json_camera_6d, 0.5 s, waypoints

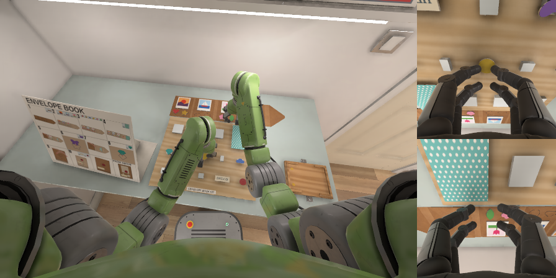R 127 -101 774, 2 30 95, -99 -10 6, 39, tips 18 -28 147, 18 28 147, -18 28 147, -18 -28 147. L -17 53 717, 3 31 95, -99 -12 7, 16, tips 18 14 147, 18 -17 146, -18 -15 147, -18 15 146. Base. Head 0 60. Camera 688, 0 -50 -87
{"right": {"position": [0.127, -0.101, 0.774], "rotation": [-0.111, 0.947, -0.301, -0.994, -0.099, 0.055], "gripper": 0.039, "thumb": [0.018, -0.028, 0.147], "index": [0.018, 0.028, 0.147], "middle": [-0.018, 0.028, 0.147], "ring": [-0.018, -0.028, 0.147]}, "left": {"position": [-0.017, 0.053, 0.717], "rotation": [-0.131, 0.943, -0.307, -0.991, -0.116, 0.067], "gripper": 0.016, "thumb": [0.018, 0.014, 0.147], "index": [0.018, -0.017, 0.146], "middle": [-0.018, -0.015, 0.147], "ring": [-0.018, 0.015, 0.146]}, "base": [0.000, 0.000, 0.000], "head": [-0.001, 1.050]}

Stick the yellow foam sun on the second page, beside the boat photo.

{"right": {"position": [0.136, 0.009, 0.712], "rotation": [-0.112, 0.943, -0.312, -0.993, -0.098, 0.059], "gripper": 0.039, "thumb": [0.018, -0.028, 0.147], "index": [0.018, 0.028, 0.147], "middle": [-0.018, 0.028, 0.147], "ring": [-0.018, -0.028, 0.147]}, "left": {"position": [-0.017, 0.054, 0.717], "rotation": [-0.136, 0.944, -0.300, -0.990, -0.123, 0.064], "gripper": 0.016, "thumb": [0.018, 0.014, 0.146], "index": [0.018, -0.018, 0.147], "middle": [-0.018, -0.006, 0.147], "ring": [-0.018, 0.006, 0.147]}, "base": [0.000, 0.000, 0.000], "head": [-0.001, 1.048]}
